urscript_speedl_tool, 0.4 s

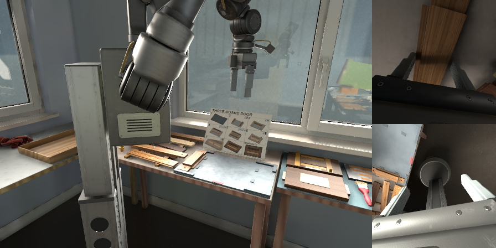R 183 116 747, 0 100 0, 16 0 -99, 110. L -378 572 1545, 0 100 0, 94 0 -35, 74. Base. Camera 593, 0 30 95, 100 0 0

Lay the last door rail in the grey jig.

speedl(in_tool([0.000, 0.000, 0.000, 0.00, 0.00, 0.00]), a=5) # right
rq_move(0) # right
speedl(in_tool([0.001, -0.001, -0.001, 0.00, 0.00, 0.00]), a=5) # left
rq_move(223) # left
set_base([0.000, 0.000, 0.000])
